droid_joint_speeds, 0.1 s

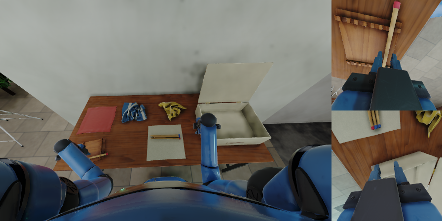R joints 2 -3 126 -1 -107 -92, 447 -235 185, 27 -3 -96, 96 0 27, 40. L joints 53 8 91 0 -99 -130, 328 539 57, 0 -1 -100, -98 -21 0, 26. Torso joints 756. Base. Camera 104 -2 874, 60 -3 -80, -4 -100 0

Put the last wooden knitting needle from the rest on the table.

[-0.01, 0.00, 0.00, -0.01, 0.00, 0.01, 0.57, 0.02, 0.01, -0.22, 0.00, 0.21, -0.02, 0.72, 0.000, 0.000, 0.000, 0.00]
